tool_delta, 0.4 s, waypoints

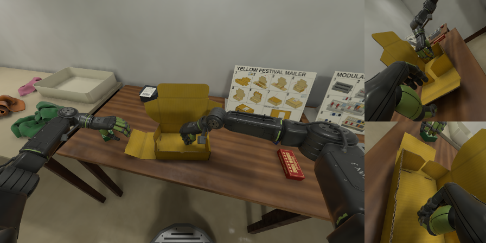R 25 536 390, -1 100 0, -90 -1 44, 0, tips 14 39 123, 21 48 125, 4 50 125, -12 51 122, -28 53 109. L -287 502 399, 48 87 1, -87 48 -3, 50, tips 15 -17 125, 21 -81 126, 4 -82 126, -13 -79 121, -28 -82 109. Base. Head 0 45. Camera 585, 0 71 71, 100 0 0

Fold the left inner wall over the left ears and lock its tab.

R500500536500499500501t500503499i500502500r500499500 L501497545499500500485t501491498i500511499m500510499r500507500l500508500 B500500500
